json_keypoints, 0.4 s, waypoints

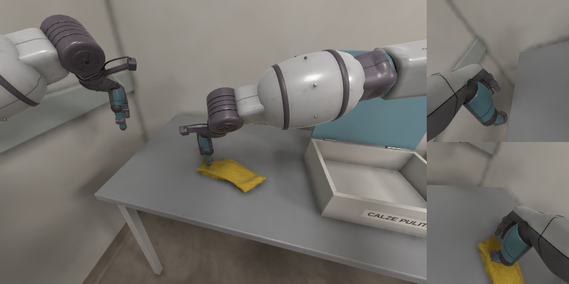R 725 -73 865, 0 0 -100, 100 8 0, 41, tips 21 27 153, 30 89 154, 6 89 154. L 814 195 993, 1 1 -100, -98 -18 -1, 60, tips 21 -17 154, 30 -98 155, 6 -98 154. Base. Head -10 35. Camera 264 -15 1249, 81 -14 -57, -18 -98 0
{"right": {"points": [725.1, -73.1, 984.7, 694.5, -75.5, 864.7, 755.8, -70.3, 864.7], "thumb": [21.4, 27.4, 152.9], "index": [29.8, 89.1, 154.2], "middle": [5.7, 89.4, 154.3]}, "left": {"points": [813.8, 194.5, 1113.5, 774.9, 188.1, 993.2, 853.9, 202.8, 993.8], "thumb": [21.4, -17.4, 153.5], "index": [29.6, -98.0, 154.7], "middle": [5.7, -98.4, 154.4]}, "base": [0.0, 0.0, 0.000], "head": [-0.177, 0.609]}

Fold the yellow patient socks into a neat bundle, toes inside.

{"right": {"points": [726.0, -73.6, 971.7, 695.2, -76.3, 851.6, 757.0, -70.9, 851.7], "thumb": [21.4, 26.9, 153.0], "index": [29.8, 89.9, 154.3], "middle": [5.7, 90.2, 154.5]}, "left": {"points": [813.6, 194.5, 1113.7, 774.8, 188.1, 993.4, 853.7, 202.8, 993.9], "thumb": [21.4, -17.5, 153.5], "index": [29.7, -98.0, 154.7], "middle": [5.8, -98.7, 154.3]}, "base": [0.2, 0.1, 0.000], "head": [-0.178, 0.609]}
